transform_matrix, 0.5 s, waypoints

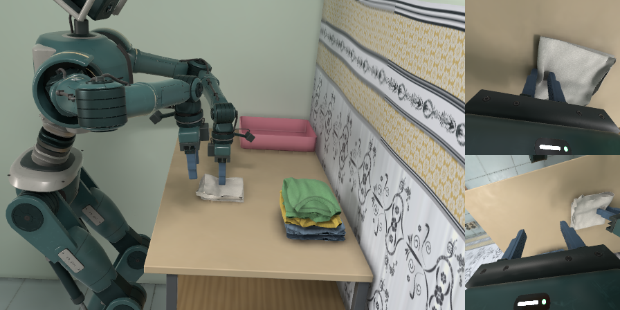R 342 -227 154, 11 10 -99, 4 99 10, 68. L 431 10 14, 3 -7 -100, -6 -100 7, 22. Base. Camera 340 -1385 646, 8 93 -37, 100 -6 6
right matrix: -0.993 0.042 0.115 0.342 0.053 0.994 0.097 -0.227 -0.110 0.103 -0.989 0.154; gripper: 0.068
left matrix: 0.998 -0.056 0.033 0.431 -0.053 -0.996 -0.071 0.010 0.037 0.069 -0.997 0.014; gripper: 0.022
base: 0.000 0.000 0.000

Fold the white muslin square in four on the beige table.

right matrix: -0.993 0.042 0.114 0.342 0.053 0.994 0.098 -0.228 -0.109 0.103 -0.989 0.153
left matrix: 0.998 -0.056 0.035 0.430 -0.053 -0.995 -0.082 0.005 0.040 0.080 -0.996 0.012; gripper: 0.017
